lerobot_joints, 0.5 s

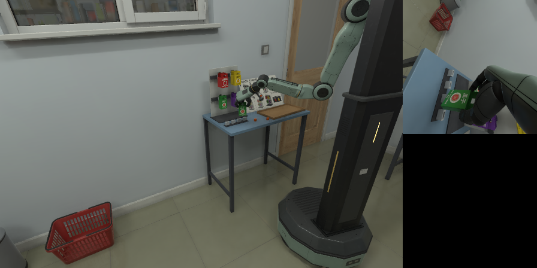R joints -55 7 99 -21 -60 -25, 477 420 156, 57 -22 -79, 33 94 -2, 33, tips 19 19 149, 20 91 150, 8 52 78, -14 50 70. Torso joints 783. Base. Camera -875 985 622, 89 -16 -43, -21 -98 -8
{"j1.pos": -55.5, "j2.pos": 6.7, "j3.pos": 98.7, "j4.pos": -21.4, "j5.pos": -60.1, "j6.pos": -25.3, "grip.pos": 29, "thumb_x.pos": 19.3, "thumb_y.pos": 19.1, "thumb_z.pos": 148.9, "index_x.pos": 19.7, "index_y.pos": 90.8, "index_z.pos": 150.1, "middle_x.pos": 8.3, "middle_y.pos": 52.0, "middle_z.pos": 78.3, "ring_x.pos": -13.6, "ring_y.pos": 50.2, "ring_z.pos": 70.1, "t1.pos": 783.1, "forward.pos": 0.0, "left.pos": 0.0, "turn_left.pos": 0.0}

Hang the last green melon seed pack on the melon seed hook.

{"j1.pos": -44.7, "j2.pos": 15.3, "j3.pos": 90.1, "j4.pos": 12.9, "j5.pos": -56.5, "j6.pos": -68.1, "grip.pos": 17, "thumb_x.pos": 19.6, "thumb_y.pos": 29.7, "thumb_z.pos": 147.8, "index_x.pos": 20.8, "index_y.pos": 80.3, "index_z.pos": 148.9, "middle_x.pos": 8.3, "middle_y.pos": 53.7, "middle_z.pos": 75.4, "ring_x.pos": -13.6, "ring_y.pos": 51.7, "ring_z.pos": 67.0, "t1.pos": 783.1, "forward.pos": 0.0, "left.pos": 0.0, "turn_left.pos": 0.0}
